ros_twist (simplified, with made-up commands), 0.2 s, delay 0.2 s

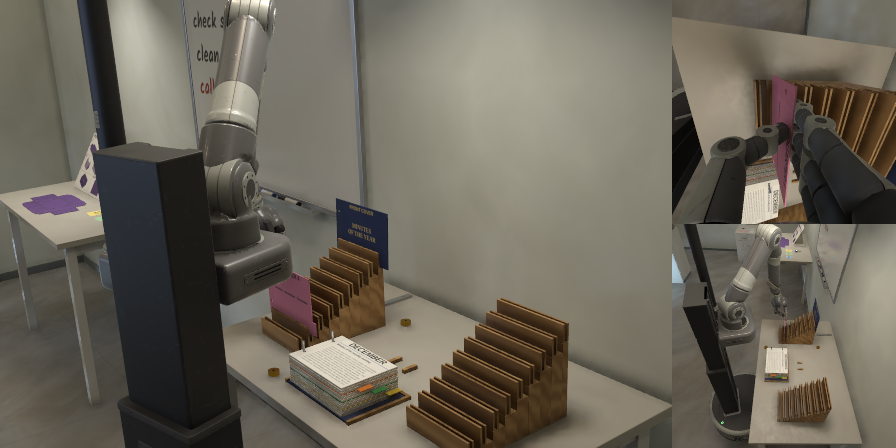R 418 252 189, 27 -7 -96, 93 -24 27, 0, tips 0 -4 171, 30 15 190, 0 15 190, -30 14 190. Base. Camera -889 -1152 861, 71 64 -28, 66 -75 -6

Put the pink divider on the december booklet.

twist: {linear: {x: -0.025, y: -0.129, z: 0.082}, angular: {x: 0.12, y: 0.49, z: 0.00}}
gripper: {position: 0.000}
thumb: {thumb_x: 0.000, thumb_y: 0.000, thumb_z: 0.000}
index: {index_x: 0.000, index_y: 0.000, index_z: 0.000}
middle: {middle_x: 0.000, middle_y: 0.000, middle_z: 0.000}
ring: {ring_x: 0.000, ring_y: 0.000, ring_z: 0.000}
cmd_vel: {linear: {x: 0.000, y: 0.000}, angular: {z: 0.00}}
